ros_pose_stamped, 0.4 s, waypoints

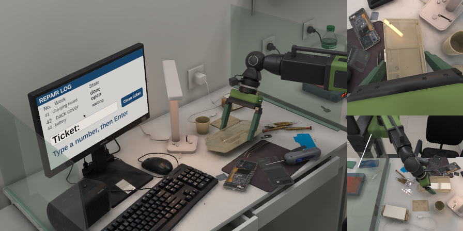R 426 -568 42, 47 9 -88, 14 -99 -3, 107. Camera 1571 524 1010, -54 -68 -49, -76 65 -5
pose: {position: {x: 0.4258, y: -0.5675, z: 0.0417}, orientation: {x: -0.967, y: -0.062, z: -0.243, w: 0.033}}
gripper: {position: 0.1070}

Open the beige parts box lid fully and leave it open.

pose: {position: {x: 0.4259, y: -0.5671, z: 0.0426}, orientation: {x: -0.967, y: -0.061, z: -0.244, w: 0.039}}
gripper: {position: 0.1051}
